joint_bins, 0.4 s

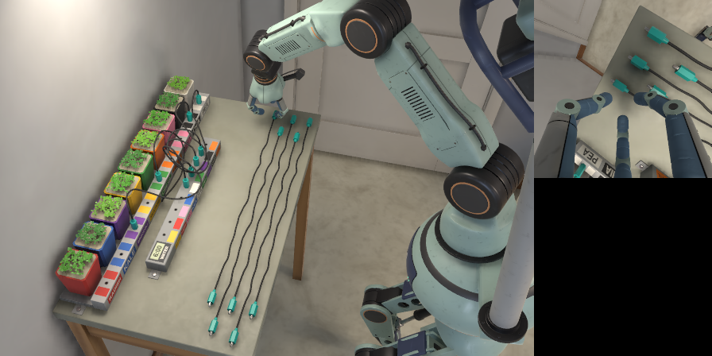R joints 26 35 88 -18 43 -103, 479 -324 906, -1 -31 -95, 0 95 -31, 36, tips 0 -26 146, 23 13 147, -22 13 147. Torso joints 250. Base. Camera 214 810 1909, 16 -65 -74, -97 -23 0

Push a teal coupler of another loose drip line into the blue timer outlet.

128 129 128 128 127 129 65 128 128 128 128 128 128 128 128 128 128 128 128 128
